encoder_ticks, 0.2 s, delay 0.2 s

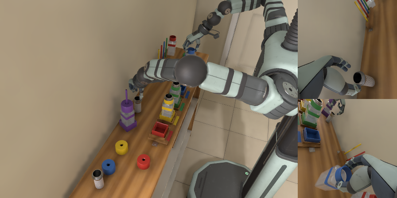R joints 152 75 22 120 40 -1 -80, 450 -316 153, 2 0 -100, 87 50 1, 35, tips 12 15 104, 20 62 105, 5 62 105, -8 35 48. L joints 115 24 40 89 17 -6 -58, 593 101 122, 1 1 -100, -77 64 0, 49, tips 13 -8 105, 20 -69 106, 5 -70 106, -8 -34 55. Torso joints 788. Base. Camera 245 875 875, 26 -69 -68, -93 -37 2
3773,2905,2294,3414,2501,2040,1137,35,12,15,104,20,62,105,5,62,105,-8,35,48,3362,2318,2502,3058,2246,1982,1387,49,13,-8,105,20,-69,106,5,-70,106,-8,-34,55,788,0,0,2048

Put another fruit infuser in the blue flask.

3648,2695,2421,3432,2374,1905,1114,20,14,42,96,18,49,102,5,50,101,-8,36,47,3363,2318,2503,3059,2247,1982,1388,48,13,-8,105,20,-69,106,5,-70,106,-8,-35,54,787,0,0,2048
